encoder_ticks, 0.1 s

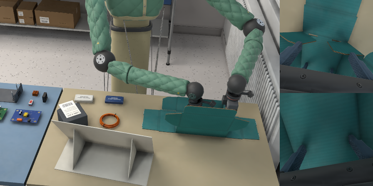R joints 47 -3 -68 69 46 -81 -19, 748 292 867, 3 21 -98, 99 -16 0, 100. L joints 47 50 -56 88 66 -95 -71, 787 422 956, -12 3 -99, 97 -19 -12, 110. Torso joints 885. Base. Camera 2065 -177 2147, -77 9 -63, 9 100 4
2585,2019,1279,2839,2567,1127,1828,100,2587,2618,1415,3055,2801,968,1246,110,885,0,0,2048

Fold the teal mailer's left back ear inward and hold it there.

2582,2018,1278,2829,2565,1135,1827,100,2563,2641,1417,3086,2807,974,1257,110,884,0,0,2048
